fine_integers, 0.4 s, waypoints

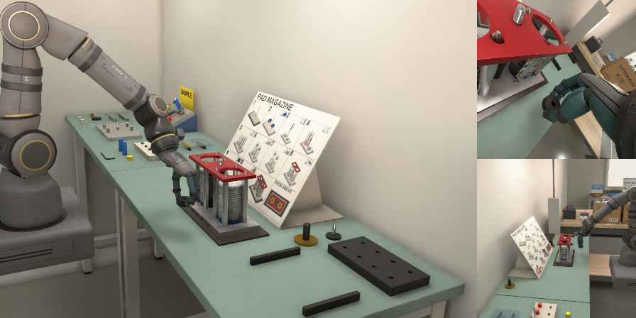R 375 -130 933, 0 0 -100, 30 -95 0, 28, tips 13 18 105, 20 59 106, 6 59 105. Base. Camera 8 -1090 1340, 44 85 -29, 89 -46 3
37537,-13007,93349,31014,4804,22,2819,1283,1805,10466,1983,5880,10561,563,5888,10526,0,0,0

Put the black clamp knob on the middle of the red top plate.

42426,-11418,102441,30074,9044,-13,1328,1396,2899,10262,1896,5301,10436,553,5347,10389,3,-2,0
